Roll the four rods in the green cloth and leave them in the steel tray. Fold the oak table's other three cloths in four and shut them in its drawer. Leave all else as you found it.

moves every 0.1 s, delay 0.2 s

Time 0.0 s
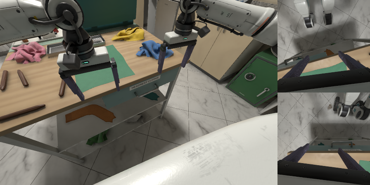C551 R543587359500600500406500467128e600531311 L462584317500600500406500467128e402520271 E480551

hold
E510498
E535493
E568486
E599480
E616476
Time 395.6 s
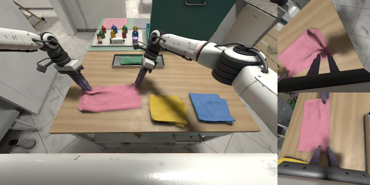C555 R497621347462589474501529596028e564548303 L427620341524596486410527533031e391518288 E500555

R504484505 L493482505502506499500e492504494
R506483504 L493482503502508499500e492502493
R508480501502500500500 L494480501503510499500e492499492
R510479499504499500504 L495480499504511498500e491497490
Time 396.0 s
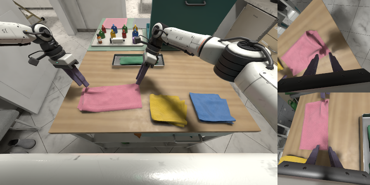C555 R499614350462589474501529596040e564544304 L423612343524596487413528542044e387519285 E500555

R512479497505500500500 L496479497506513496500e488496486
R513479495507500500500 L496480497508514496503e486498485
R514479493508500500500 L496480496508515496500
R514479493508500500504 L496481496508515496504
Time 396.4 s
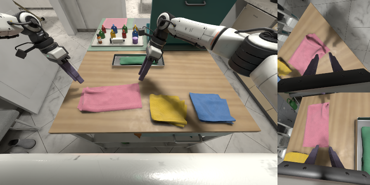C555 R504605349462590480501522597044e577538302 L421604343526596490424527559044e382518279 E500555

R513480493509500500500 L497482496509515495500
R513482493509500500500e529484488 L498483496509514496500
R512483493508500500500 L498484496508513497500
R511485495507499500500 L498486497507512497500
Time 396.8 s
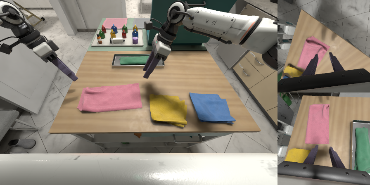C555 R510596346463592493501508600048e591531297 L419595341531595496442522578048e376518272 E500555

R506491497 L498492498504507498500
R502497499501500500503
L500500500500500500500
hold
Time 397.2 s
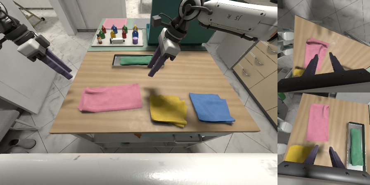C555 R514591344463593501501500600048e596529295 L419591340534594500454517587048e374518269 E500555

hold
hold
hold
hold
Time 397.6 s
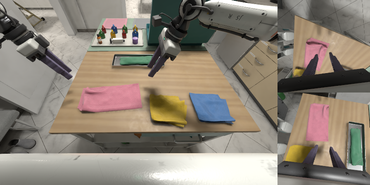C555 R514591344463593501501500600051e596529294 L419591340534594500454517587048e374518269 E500555

R494506497500499498507 L506506497501503502509
R488512494500499495515 L511513494502507505517
R484516491500499492500 L515517492503509508500
R481519489501498490507 L517519490503510509519
R479521488501497489500 L519520489503511509500
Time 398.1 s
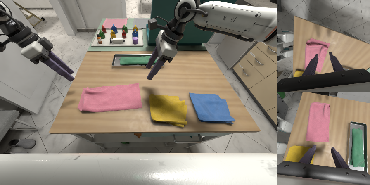C555 R510594342468595500500500600066e591529297 L422594338529596500459513590064e375518270 E500555

R478522488501497489508 L520522489502512510507
R478522488501498489500 L521523488502513510500
R479523488501498489508 L521523489501512509508e513501517
R481523489500498491500 L517522490501511508500e512509517
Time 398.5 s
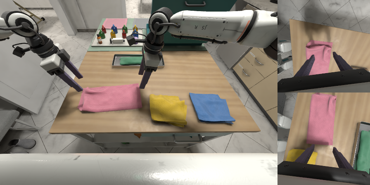C555 R501604337484599500496499600081e575529302 L431604333514599500474504597080e379516275 E500555

R484522491500498492507 L515521492501509507508e511510516
R488519494500499494500 L511519494500506505500
R493517496500499497500 L507517496500504503500
R497516498 L503516498
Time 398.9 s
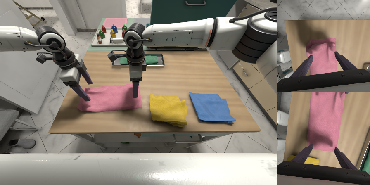C555 R493614332498600500493500600096e561531304 L438613328502600500490500599096e385519283 E500555

R499514499501500500500 L501514500500501500500
R499513500 L500513500
R499512500500500500500 L500512500
R500510500 L500510500
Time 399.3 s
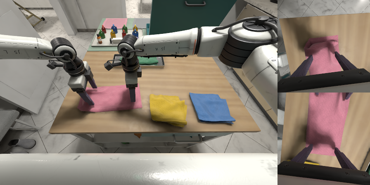C555 R491620332500600500492500600096e559535304 L439620328500600500493500600096e386522285 E500555

R501508500 L500508500
L500505500
hold
hold
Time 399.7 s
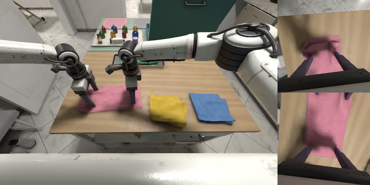C555 R491624332500600500492500600096e559536305 L439624328500600500492500600096e387523286 E500555

hold
R500502497500503500500 L500501502500503500500
R501502493500507500500 L500501505500507500500
R501502490499509500500 L500501507500509500500
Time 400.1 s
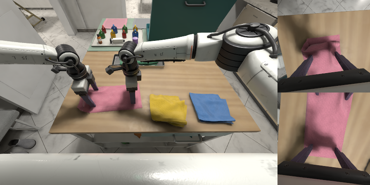C555 R491624331500600501494499600096e559536305 L439624328500600501494500600096e387523286 E500555

R501502489499510500500 L499501508499510500500
R500502488500510500500 L500501508499511500500
R500502487500511499500 L501501508500511500500
R499502486499512500500e499496500 L502501509500512500500
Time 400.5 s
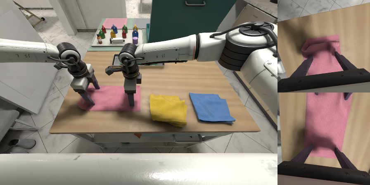C555 R491624327500600501509499600096e560536305 L439624332500600500509500600096e388524287 E500555

R498502485499513500500 L502501509500513500500
R498502484500513500500 L503501509500513500500
R497502484500513500500 L504501509500513500500
R497502484499514500500 L505501509500514500500
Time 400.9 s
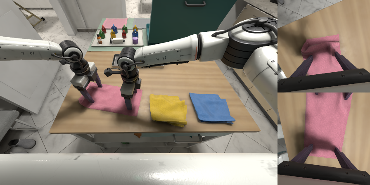C555 R491624321500600501527499596096e560534305 L440624335500600500527500596096e390525289 E500555

R496502484499515500500 L506501510500515500500
R496502483500515500500 L508501509500515500500
R496502483500515500500 L510501508500515500500
R497502482499515500500 L512501507500515500500
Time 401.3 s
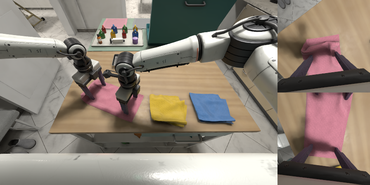C555 R489624315500600501548499588096e560533305 L443624339500600500548500588096e393526292 E500555

R498502482499516500500 L514501507500515500500
R499502482499516500500 L517501506500516500500
R500502482499516500500 L519501504500516500500e515499509
R500502482500515500500 L520501503500515500500
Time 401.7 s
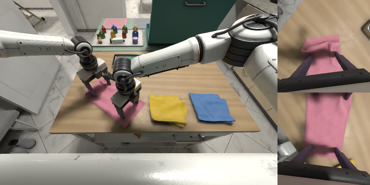C555 R488624307500600500567500574096e559532305 L449624342500600500567500574096e398527295 E500555

R499502482500515500500 L521501502500515500500
R498502483499516500500 L521501502500516500500
R498502483499516500500 L521501501500515500500
R499502484499515500500 L522501499500514500500
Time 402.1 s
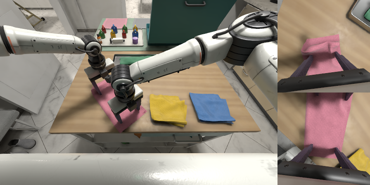C555 R488624300500600501582500557096e558532304 L458624343500600500583500556096e405527299 E500555

R499502484499514500500e497498500 L522501498500515500500
R499501485499514500500e496498500 L522501498500514500500
R499502486500514500500e497500500 L522501497500513500500
R499502487500513500500e497500500 L522501496500513500500
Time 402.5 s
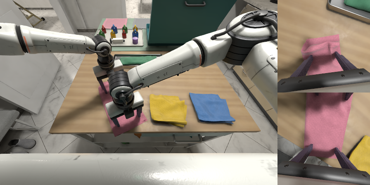C555 R487625294500600500593500537096e557531304 L468625342500600500593500537096e411528301 E500555

R499501488499513500500e498501500 L521501496500513500500
R499502490499512500500e498501500 L520501497500512500500
R498501491499511500500e498499500 L519501496499511500500
R498502492500511500500 L518501496499510500500
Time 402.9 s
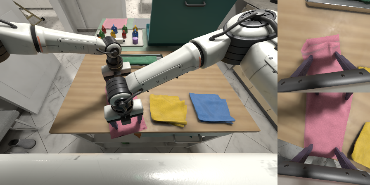C555 R487624289500600500598500519096e555531304 L477624341500600501598500518096e418529303 E500555

R499502494500510500500 L516501496500510500500
R499501494499509500500 L515501496500509500500
R499502495499508500500 L513501497500508500500
R499502497500505500500 L508501498
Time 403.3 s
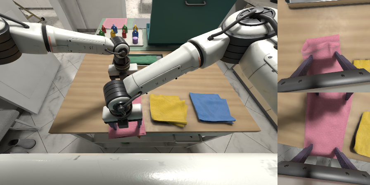C555 R486624287500600500600500503096e554530304 L484624339500600500600500503096e423530305 E500555

hold
hold
hold
R501495500 L499496501
R501488500 L499490501
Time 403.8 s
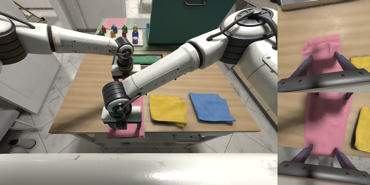C555 R486624286500600500600500499096e553530304 L486624338500600500600500499096e424530305 E500555

R502484501 L500484501
R504483502 L500482500
R509483505 L499482500
R515485508500501500500 L499482500500501500494
